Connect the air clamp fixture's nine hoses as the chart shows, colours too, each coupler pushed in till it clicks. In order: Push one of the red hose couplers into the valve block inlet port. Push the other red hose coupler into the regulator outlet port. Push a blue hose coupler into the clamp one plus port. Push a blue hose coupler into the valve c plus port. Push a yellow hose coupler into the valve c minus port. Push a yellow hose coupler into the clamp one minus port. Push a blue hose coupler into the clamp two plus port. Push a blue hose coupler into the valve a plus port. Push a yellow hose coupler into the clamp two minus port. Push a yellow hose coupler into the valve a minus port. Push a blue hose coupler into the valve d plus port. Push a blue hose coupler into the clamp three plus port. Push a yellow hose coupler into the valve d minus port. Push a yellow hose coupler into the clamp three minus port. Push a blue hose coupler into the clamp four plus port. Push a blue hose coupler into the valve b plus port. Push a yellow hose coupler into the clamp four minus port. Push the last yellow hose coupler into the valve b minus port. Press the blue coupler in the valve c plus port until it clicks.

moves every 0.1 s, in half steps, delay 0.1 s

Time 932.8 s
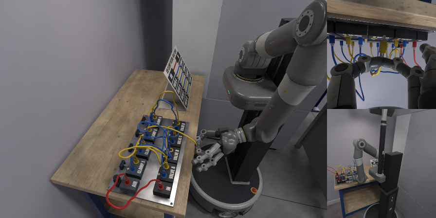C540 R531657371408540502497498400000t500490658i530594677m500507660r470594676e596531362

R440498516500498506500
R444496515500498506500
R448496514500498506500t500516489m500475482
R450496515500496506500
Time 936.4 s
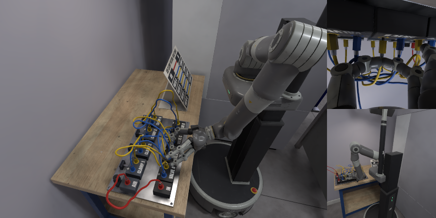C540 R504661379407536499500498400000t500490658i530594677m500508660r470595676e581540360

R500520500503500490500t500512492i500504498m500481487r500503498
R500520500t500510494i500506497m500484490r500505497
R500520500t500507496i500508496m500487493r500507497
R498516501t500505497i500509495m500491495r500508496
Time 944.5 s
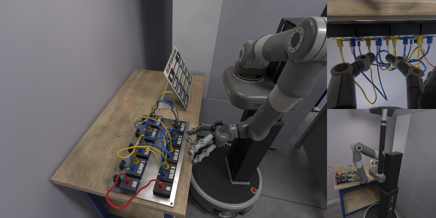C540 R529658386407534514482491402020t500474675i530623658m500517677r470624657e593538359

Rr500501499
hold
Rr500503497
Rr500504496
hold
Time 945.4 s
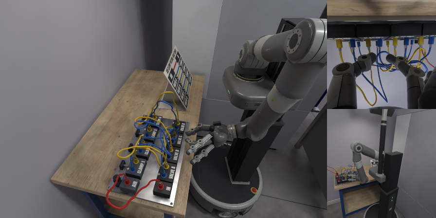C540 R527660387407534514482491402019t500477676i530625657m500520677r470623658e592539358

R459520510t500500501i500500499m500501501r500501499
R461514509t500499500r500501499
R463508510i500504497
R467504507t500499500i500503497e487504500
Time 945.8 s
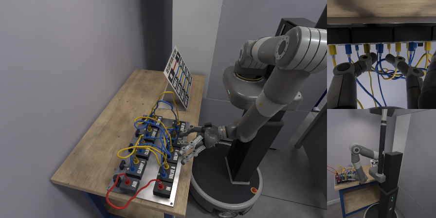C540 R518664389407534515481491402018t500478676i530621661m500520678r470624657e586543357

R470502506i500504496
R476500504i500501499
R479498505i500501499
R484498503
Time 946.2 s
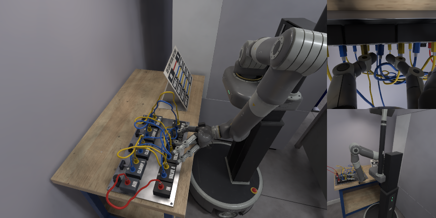C540 R512664390407534514481491402019t500477676i530625657m500520678r470624657e583544357

R489498504
hold
hold
hold
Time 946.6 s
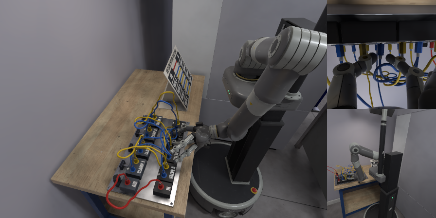C540 R510664390407535514481491402018t500478675i530625657m500520678r470624657e582544358

Rt500504501m500495500
hold
Rt500504500m500495500
Rt500506500m500495500
Rt500503500m500495500
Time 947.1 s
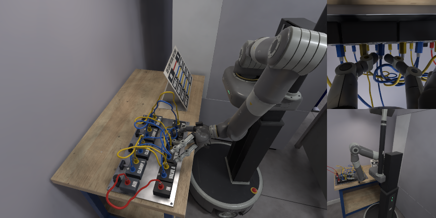C540 R510664391407534514482491402011t500481676i530625657m500516678r470624657e582544358

Rt500500499m500495500
Rt500504499i500500501m500495498
Rt500510496i500495505m500487494r500495504
Rt500515494i500493506m500480490r500493506
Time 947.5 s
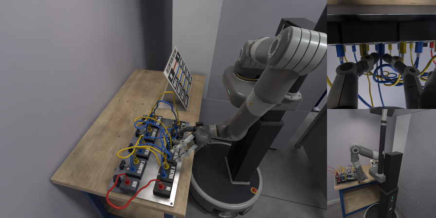C540 R510664391407534514482491402007t500483676i530625656m500513679r470624657e582544358

Rt500516493i500491508m500478489r500492506
Rt500513495i500492506m500482492r500492506
R499500498t500511496i500492506m500484493r500492506
Rt500513495i500492506m500482492r500492505
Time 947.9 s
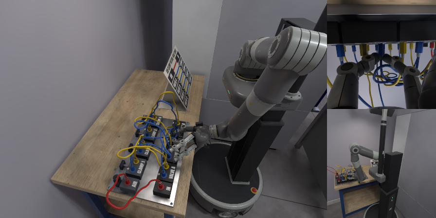C540 R510664391407534514482491402003t500485676i530616664m500512678r470616663e582544358

Rt500514494i500492505m500480490r500492505
Rt500515494m500479490r500492505
R499504498i500497502r500492505
R499506498i500495503r500492504
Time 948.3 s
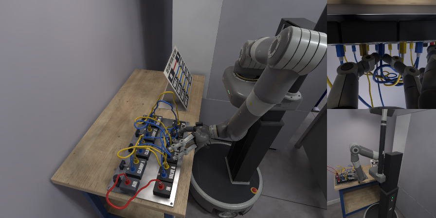C540 R510664391407534514482491402003t500485676i530606671m500512678r470606670e582544358

R499508498r500492504
R499510498i500498501r500493504
R501512497i500499500
R501512497
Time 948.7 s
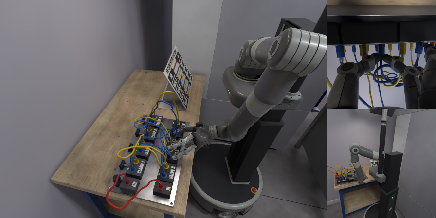C540 R510664391407534515481491402003t500485676i530602673m500512678r470599674e582545357

Ri500498501
R499512498i500496502
hold
hold
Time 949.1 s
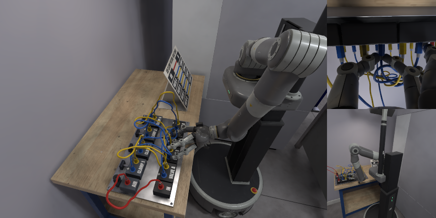C540 R510664391407533515481491402003t500485676i530600675m500512678r470597675e582545357

R499510498t500513495i500501499m500481491r500500499
R499508498t500505497i500512493m500491495r500512493
R499506498t500498499i500516490m500502499r500520488
R499502498t500495500i500516490m500506500r500523485
R499500498t500494501i500516489m500506501r500517487
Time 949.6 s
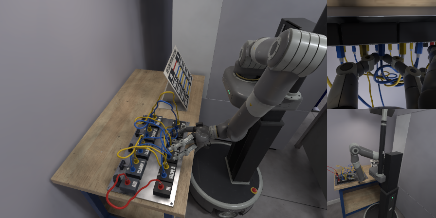C540 R510664391407534514482491402006t500484675i530610668m500513677r470612667e582545357

R500498500t500495501i500512490m500505501
Rm500502501
Rt500499500
hold
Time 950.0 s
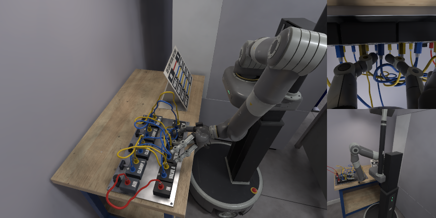C540 R510664390407534514482491402016t500479676i530624657m500519678r470624657e582544358

hold
R508500499
R516498497
R524498496
R530496494t500501500
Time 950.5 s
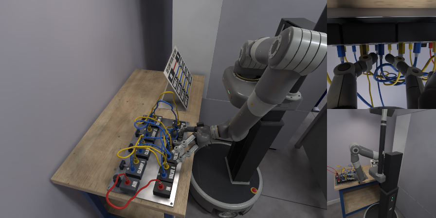C540 R512664390407535514482491402016t500479676i530624657m500519678r470624657e583544358

R535492492
R540488493
R542478492
R540470495
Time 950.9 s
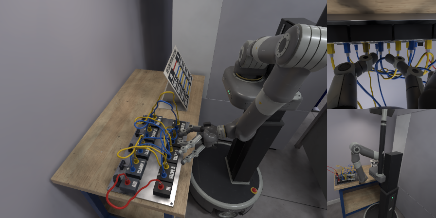C540 R519662388407535514482491402015t500480676i530624657m500519678r470624657e587542358

R532470495
R522478497
R510488499
hold
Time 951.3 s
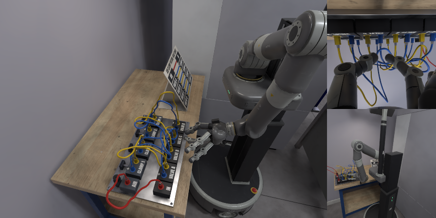C540 R527656387407535514482491402015t500480676i530624657m500519678r470624657e592535361

R500500500
hold
R503500497t500495500m500504499
R514492493t500487500m500512499
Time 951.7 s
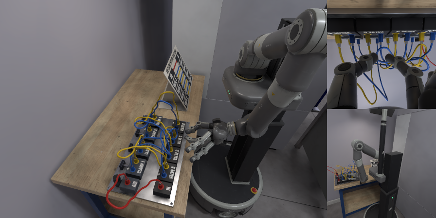C540 R527656387407534514482491402015t500480676i530624657m500519678r470624657e592534361

R527482486t500483500m500516500
R534472482501502496500
R535466478501504489500
R531458474500506481500m500503500
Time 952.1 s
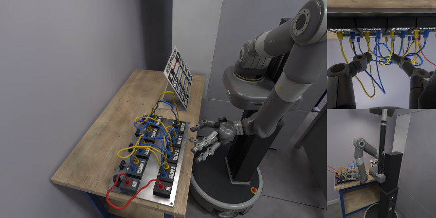C540 R533651384408537515481492402045t500465676i530624657m500533678r470624657e595529364

R529452475498506475500
R523458480499506477500
R516470484499506484500
R507484489
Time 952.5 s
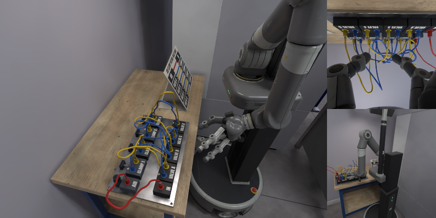C540 R539642379416551518476495403049t500463676i530624657m500535678r470624657e593511381

hold
hold
R501500502500500500500
hold
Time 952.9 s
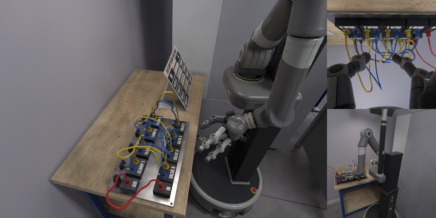C540 R540641378417553519475495403049t500463676i530624657m500535678r470624657e593508384

hold
hold
hold
hold
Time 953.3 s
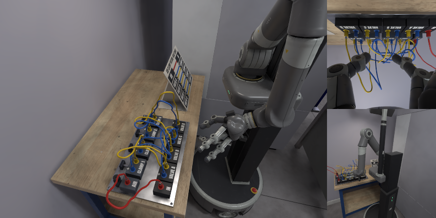C540 R540641378417553519475495403049t500463676i530624657m500535678r470624657e593508384

hold
hold
hold
hold
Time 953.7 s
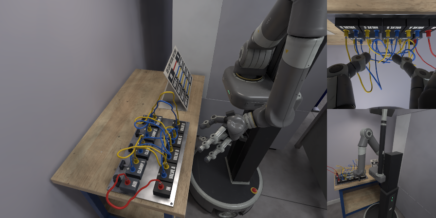C540 R540641378417553519475495403049t500463676i530624657m500535678r470624657e593508384

done
